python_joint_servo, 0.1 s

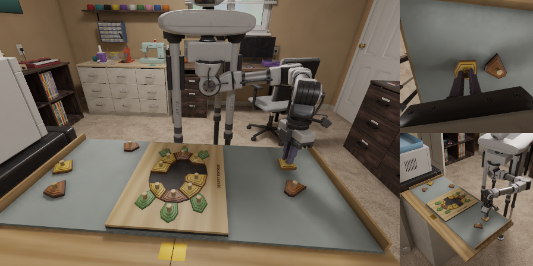R joints -78 98 85 109 80 92 54, 674 184 66, 0 0 -100, 100 8 0, 12. Torso joints 512. Base. Camera 1147 -193 449, -86 14 -48, 16 99 1
arm.servo_j([-1.363, 1.717, 1.475, 1.898, 1.403, 1.611, 0.943])
arm.gripper.move(0.012)
torso.move(0.512)
base.move(0.000, 0.000, 0.000)

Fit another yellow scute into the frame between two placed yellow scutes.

arm.servo_j([-1.331, 1.746, 1.431, 1.916, 1.359, 1.639, 0.967])
arm.gripper.move(0.000)
